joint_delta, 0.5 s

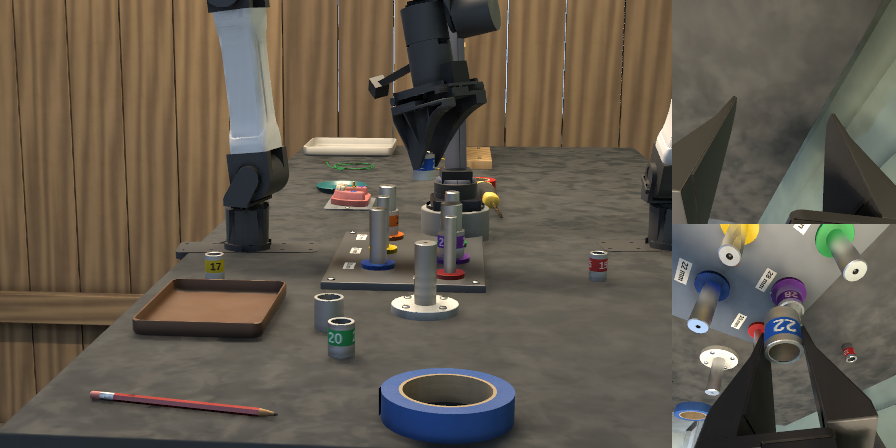R joints 69 -6 106 67 97 29, 152 -57 138, 19 17 -97, -64 77 0, 28. L joints 0 25 76 79 90 2, 397 296 112, -1 -1 -100, -3 100 -1, 75. Camera 1617 -162 349, -98 -1 -20, -1 100 0

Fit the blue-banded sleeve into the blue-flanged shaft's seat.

R312457564462456320490
